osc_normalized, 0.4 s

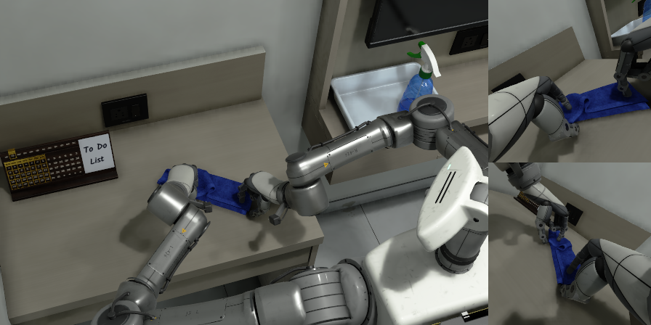R 525 211 23, 14 24 -96, 92 33 21, 15, tips 15 29 134, 16 72 136, 7 47 80, -11 43 71. L 597 330 27, 14 -23 -96, -92 32 -21, 18, tips 15 -27 134, 16 -75 135, 7 -47 80, -11 -43 71. Camera -442 616 1613, 55 -22 -80, -31 -95 5

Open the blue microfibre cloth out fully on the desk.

[0.044, 0.019, -0.003, -0.011, 0.019, 0.000, 0.71, 0.000, 0.000, 0.000, 0.000, 0.000, 0.000, 0.000, 0.000, 0.000, 0.000, 0.000, 0.000, 0.044, -0.022, -0.004, 0.003, 0.014, 0.000, 0.64, 0.000, 0.000, 0.000, 0.000, 0.000, 0.000, 0.000, 0.000, 0.000, 0.000, 0.000, 0.000]
